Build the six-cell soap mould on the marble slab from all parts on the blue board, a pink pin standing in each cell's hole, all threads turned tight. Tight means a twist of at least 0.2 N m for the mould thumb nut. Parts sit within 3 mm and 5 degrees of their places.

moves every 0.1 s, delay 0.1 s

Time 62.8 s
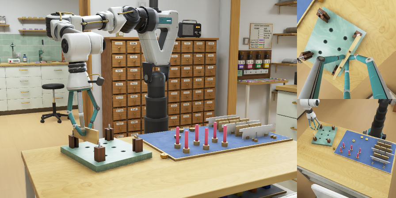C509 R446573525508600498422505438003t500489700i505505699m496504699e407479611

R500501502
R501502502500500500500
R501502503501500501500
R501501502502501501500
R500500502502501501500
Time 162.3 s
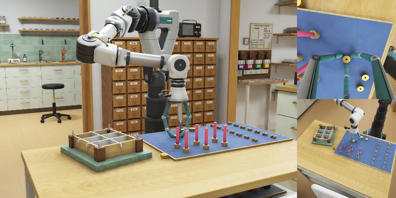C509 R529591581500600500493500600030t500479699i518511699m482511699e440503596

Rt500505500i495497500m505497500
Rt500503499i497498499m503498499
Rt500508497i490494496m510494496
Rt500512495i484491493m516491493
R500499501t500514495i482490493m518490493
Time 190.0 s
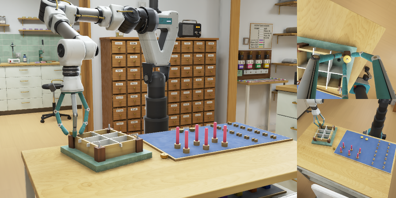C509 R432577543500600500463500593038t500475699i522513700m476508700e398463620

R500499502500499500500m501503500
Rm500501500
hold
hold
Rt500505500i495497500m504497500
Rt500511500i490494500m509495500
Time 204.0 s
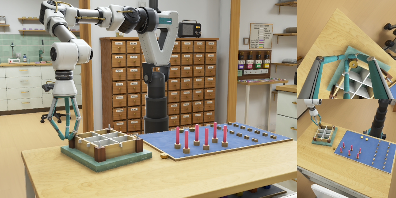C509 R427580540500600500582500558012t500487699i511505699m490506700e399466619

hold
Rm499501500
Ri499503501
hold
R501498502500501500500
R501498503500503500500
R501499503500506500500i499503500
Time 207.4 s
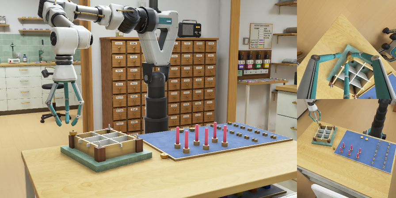C509 R427567541500600500571500570038t500475699i521513699m478513700e397460622

R508491506500443500500
R507493505500443500500e499504501
R506495505500445500500
R507502505500455500500
R507509505500468500500
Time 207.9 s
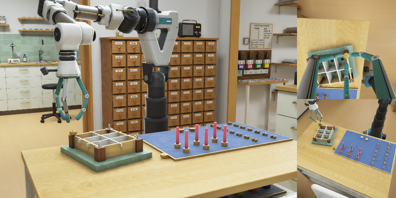C509 R430564542500600500494500600038t500475699i522513700m478513700e396459623

R505516504500483500500
R503516503
R501512502
hold
hold
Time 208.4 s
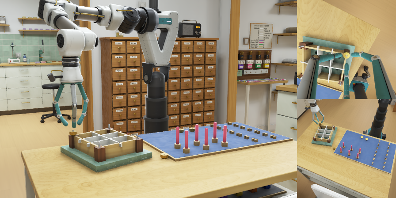C509 R432569543500600500466500594038t500475699i522513700m478513700e397461622

hold
R500502502
R500506501
R500510501
R500512501
R500512502
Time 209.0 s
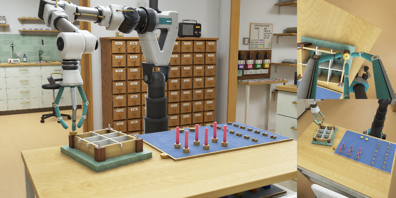C509 R432572543500600500466500594038t500475699i522513700m478513700e397462622

R501509502
R501505501
R500502501
hold
hold
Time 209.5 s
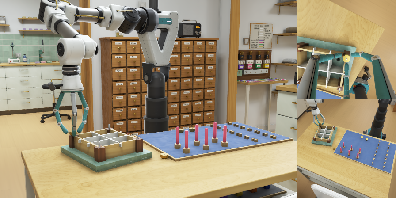C509 R432576543500600500466500594038t500475699i522513700m478513700e398464621

hold
Rt500503500i498499500m502498500
Rt500505500i496498500m504497500
Rm504497500
Rt500505500i496497500m504498500
Rt500505500i496497500m505498500
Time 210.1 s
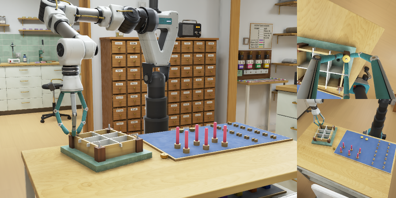C509 R432576543500600500466500594029t500480699i518511699m482510700e398464621

Rt500505500i496497500m504498500
Rt500499500i495498500m501500500
Rt500504498i495497498m505497498
Rt500510496i489494495m512493495
Rt500512496i488494495m513492495
R501499502500501500500
R500498502500509500500t500510498i488494496
R500498502500521500500
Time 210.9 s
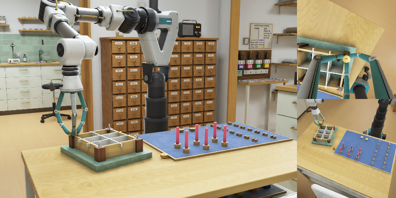C509 R432577543500600500466500594022t500483699i515508699m485509699e398464621

R500498502500539500500
R500499502500554500500
R500499502500564500500
R501499502500568500500
R501499501500569500500t500510497i488493496m513491496
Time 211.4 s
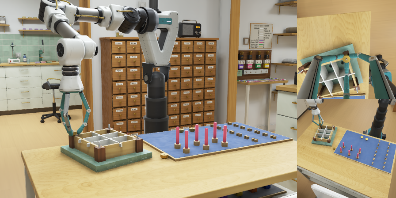C509 R432577543500600500525500597022t500483699i515508699m484509699e398463621

R501499501500568500500t500512496i486492495m514490495
R500499501500568500500t500513496i484491494m516489494
R500499501500568500500t500514495i482491493
R500499501500569500500t500511497i485492495m514490495
R500498501500569500500t500512496i483491494m515489494
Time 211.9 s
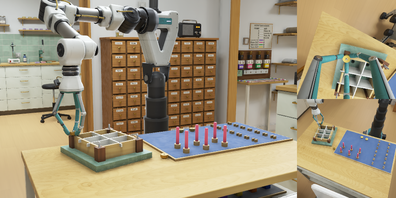C509 R432577543500600500596500528022t500483699i515508699m485509699e398463620

R500498501500569500500t500508498i488493496m511491496
R500499501500568500500t500510497i486492495m513490495
R500499501500568500500t500512496i484491494m515489494
R500499501499568500500t500513496i482491493m516488493
R500499501499569500500
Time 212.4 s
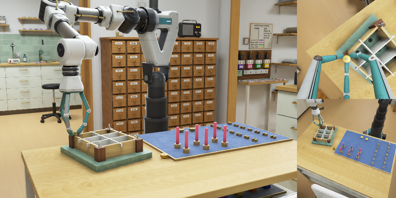C509 R432577543500600500573500432022t500483699i515508699m485509699e398463620

R500499501499569500500
R500499501500569500500
R500499501500564499500
R500499501500545499500
R500498501500523500500i480494493m514486494
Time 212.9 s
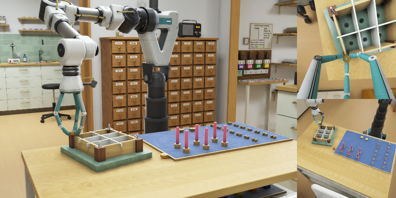C509 R432577543500600500479500402022t500483699i516507699m486510699e398463620

Ri479497493m512484494
hold
Ri478498493m513484494
R500498501499502500500t500517494i473496491m518482491
R500499501499512500500t500528489i460488482m532475483
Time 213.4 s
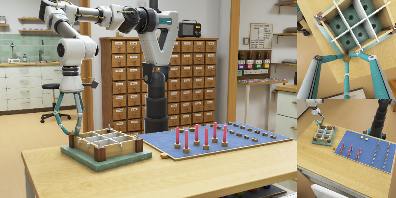C509 R432577543500600500460500408022t500483699i516505699m486509699e398463620

R499499501500524500500t500535484i453483475m540471476
R499498501500533500500i452483475m541471475
R499498501500536500500i452484475m541470475
R499498501499535500500i451486475
R499498500499534500500i449488474m538467475
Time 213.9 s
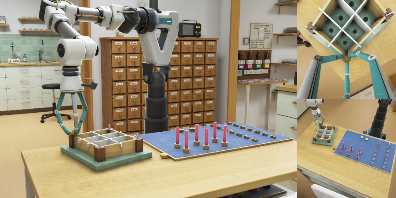C509 R432577544500600500432500426020t500485698i517503698m487511699e398463620

R499498500500530500500i448490474m536465475e499506500
R499498500500527500500i447492474m535463475
R499498500500524500500
R499498500500522500500t501532486i447494474m535461474
R499498500500520500500t501532486i446495474
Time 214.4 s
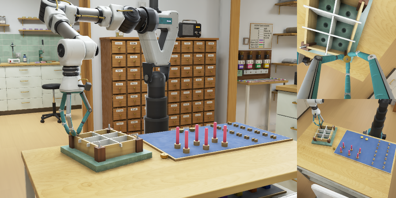C509 R432577544500600500408500462020t500485698i517501698m489513698e398464620

R498498500500517500500t501532486i446497474m533459475
hold
R498498501499506500500t501532487i445499475m532458475
Rt501532486i445500474m532457474
R498498502t501532486i447502475m533456474
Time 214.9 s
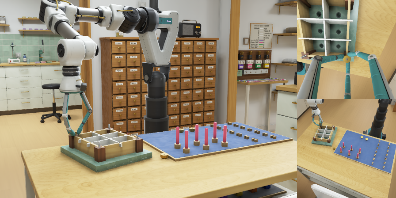C509 R432577543500600500402500481019t500485698i515500698m488513699e398464620

Rt501532486i449504476m534455473
Rt501525490i460499483m532468480
Rt500509497i488499496m510488496
Rt500499500i501500500m500500501
Rt500499500i501501500m499500500
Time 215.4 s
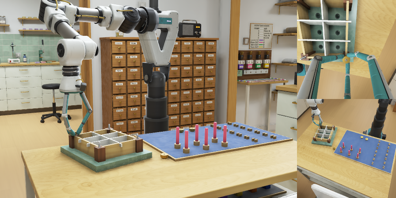C509 R432577543500600499402500482020t500485698i514499698m486513699e398464620

Rt500499500i500502500m497501500
Ri500502500
Rt500496500i504506500m495502500
Rt500494500i505510500m495500500
Rt500492501i505511501m496499500
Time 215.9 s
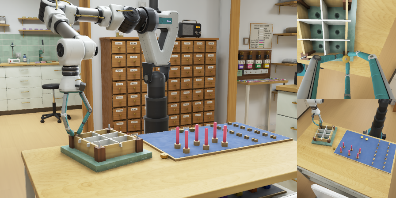C509 R432577543500600499402500482028t500480698i518502698m483515699e398463621

Rt500497501i502506501m498498500
hold
Rm499499500
Ri499501500
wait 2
Rt500505500i496498500m504498500
hold
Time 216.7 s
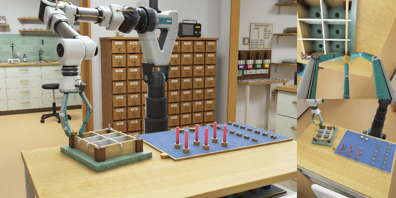C509 R432577543500600500402500482038t500475699i522513699m478513699e398463621

Rt500505500i496498500m504498500
Rt500504500i496498500m504498500
Rt500505500i497498500m504498500
Rt500499500i497497500m504498500
Rt500501500i500499500m500499500
Rt500514495i484490494m516490494
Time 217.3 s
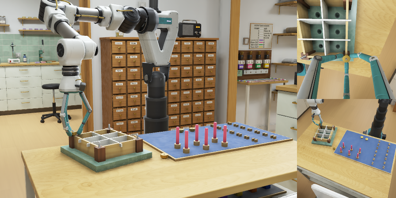C509 R432577543500600500402500482026t500480700i516509700m484510700e398463621

Rt500529489i468482484m532481484
Rt500538483i457475475m544475475
Rt500536484
Rm544476475
R500497502500504500500t500534485i460473477
R500497502500510500500
R500498502500516500500
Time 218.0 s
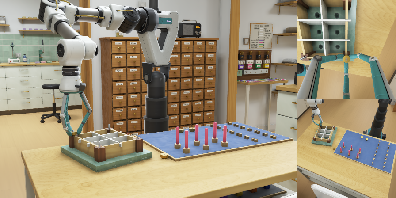C509 R432577543500600500401500485020t500484698i513509698m485508699e398464621

R500498502500519500500
R500497501500519500500
R500497501500518500500i457476476m541474476
R500497501500518500500i455478475m539473476
R500498500500518500500
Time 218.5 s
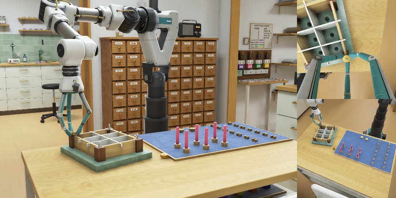C509 R432577544500600500401500512020t500484698i517505698m489511698e398464620

R500498500500517500500i454481476m536470477
R499497500499516500500i453483476m535468477
R499497500499515500500i452485476m534466477
R499497500499515500500
R499497500500514500500i450487476m532464477
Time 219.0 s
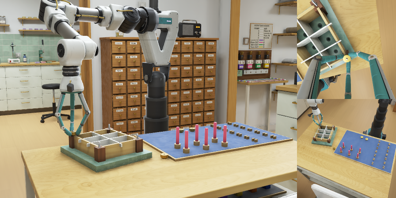C509 R432577544500600500407500536020t500484698i518503698m492513698e398463620

R499497500500513500500i449489475m530462477
R500498502500510500500i452491476m532460475
Ri453493477m532458475
Rt501534486i452494477m531457475
Ri452496477m531456474
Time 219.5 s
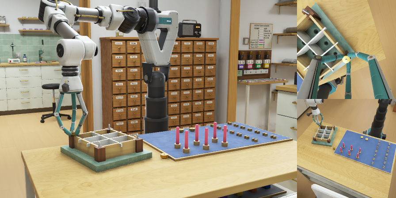C509 R432577543500600499413501549019t500484698i514501698m491514698e398463620

Rt501534485i452497477m530455474
Rt501533486m530454474
Rt500517494i475495490m518476489
Rt500500501i500499500m501500500
Rt500499500i501500500m499500500
Rt500499500i501502500m498500500
Rt500499499i500502500m498500500
Rt500498500i500502500m498501500
Rt500493500i505508500m492501500
